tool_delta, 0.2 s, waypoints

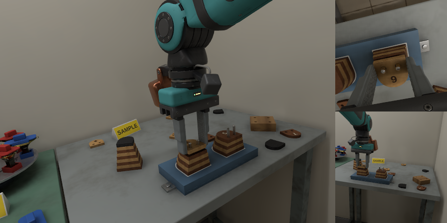R 32 184 382, 0 100 0, -85 0 -53, 44. Camera 263, -3 28 96, 99 11 0

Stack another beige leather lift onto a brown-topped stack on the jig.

R500500505500500500489
